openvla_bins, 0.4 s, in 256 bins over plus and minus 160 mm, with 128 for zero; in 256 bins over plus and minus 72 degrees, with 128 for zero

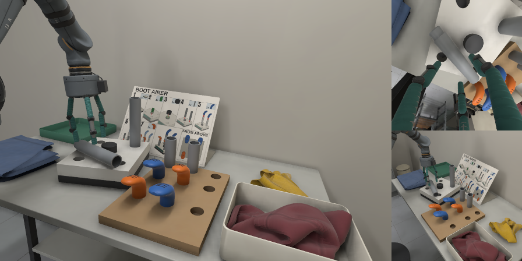R -342 23 777, 5 97 24, 46 -24 85, 82. Base. Camera 430, 8 -95 -30

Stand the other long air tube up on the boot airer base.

153 136 116 134 133 140 163 128 128 128
